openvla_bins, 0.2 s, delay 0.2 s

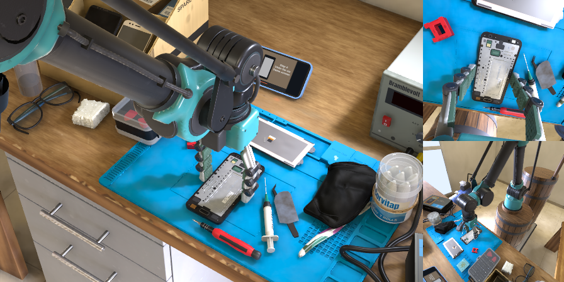R 24 65 1144, 1 70 72, 83 40 -40, 68. Camera 891, -1 -69 -72

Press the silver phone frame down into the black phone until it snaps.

128 128 128 128 128 128 180
